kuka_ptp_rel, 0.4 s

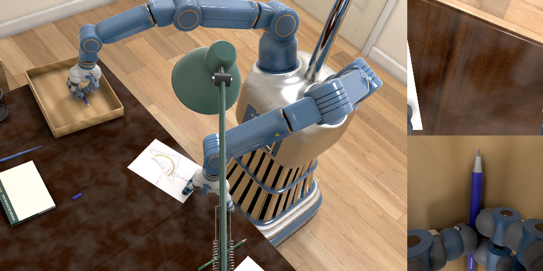R joints 21 67 -14 37 -2 57 -16, 643 -448 24, 20 -3 -98, 97 -15 20, 0, tips 0 -10 108, 15 10 111, -16 9 112. L joints 5 57 15 82 -45 55 -31, 552 132 24, -2 6 -100, -40 92 6, 115, tips 0 72 116, 15 -71 117, -15 -71 117. Torso joints 88. Camera 1138 578 1175, -48 -42 -77, -76 63 13

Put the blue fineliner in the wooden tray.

R: GRIP(18.6)
R: SET_thumb({thumb_x 0.0, thumb_y -12.6, thumb_z -0.1})
R: SET_index({index_x 0.0, index_y 11.7, index_z 0.1})
R: SET_middle({middle_x 0.0, middle_y 12.6, middle_z -2.1})
